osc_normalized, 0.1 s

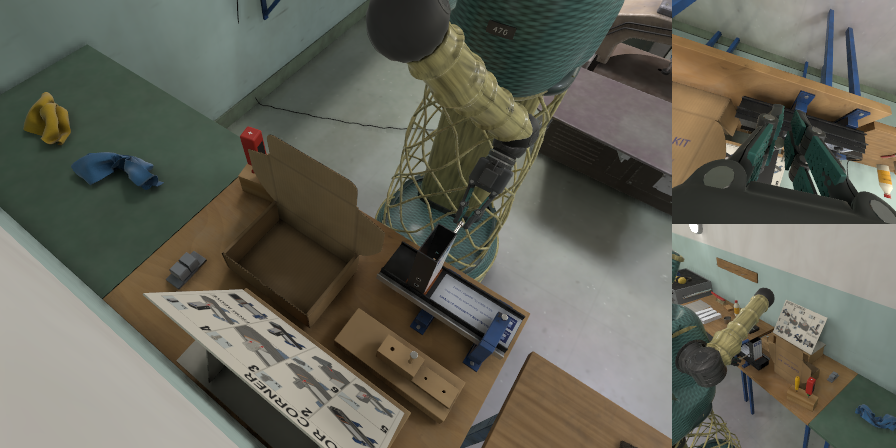R 460 106 126, 70 -8 -71, 11 99 -1, 13. Base. Camera 1102 125 988, -46 -27 -84, -51 86 0

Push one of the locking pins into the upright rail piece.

[0.017, -0.011, -0.001, 0.000, 0.000, 0.000, 1.00, 0.000, 0.000, 0.000]
